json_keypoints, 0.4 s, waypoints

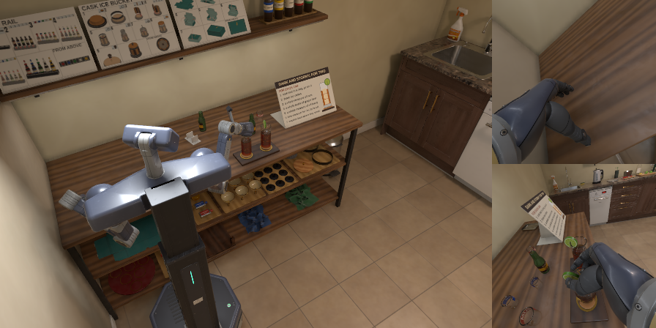R 420 -588 193, 67 -23 -71, -33 -94 0, 8, tips 15 30 124, 15 63 126, 7 43 72, -10 41 64, -22 39 57. L 379 311 63, 0 -4 -100, -100 4 -1, 96, tips 15 12 123, 21 -106 124, 4 -106 125, -13 -107 122, -28 -104 102. Base. Camera -966 129 1328, 66 -34 -67, -48 -88 -3
{"right": {"points": [339.7, -560.4, 278.1, 424.3, -575.1, 193.1, 415.3, -601.3, 193.1], "thumb": [15.0, 30.4, 124.4], "index": [15.1, 63.5, 125.8], "middle": [6.5, 42.6, 72.1], "ring": [-9.8, 41.1, 63.8], "little": [-21.8, 39.5, 57.5]}, "left": {"points": [378.6, 316.3, 183.0, 321.2, 313.6, 62.7, 437.1, 309.2, 63.4], "thumb": [15.1, 12.0, 123.1], "index": [21.1, -105.7, 124.2], "middle": [4.0, -106.2, 125.3], "ring": [-12.5, -106.9, 121.5], "little": [-28.1, -104.4, 102.2]}, "base": [0.0, 0.0, 0.000]}

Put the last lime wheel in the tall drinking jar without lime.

{"right": {"points": [335.4, -558.4, 283.2, 420.0, -573.2, 198.2, 411.0, -599.1, 198.3], "thumb": [15.1, 29.7, 124.4], "index": [15.2, 64.1, 125.7], "middle": [5.7, 43.7, 74.1], "ring": [-9.8, 41.0, 64.5], "little": [-20.8, 39.5, 59.5]}, "left": {"points": [378.4, 315.6, 183.2, 321.1, 313.1, 62.9, 437.0, 308.8, 63.6]}, "base": [0.0, 0.2, 0.000]}
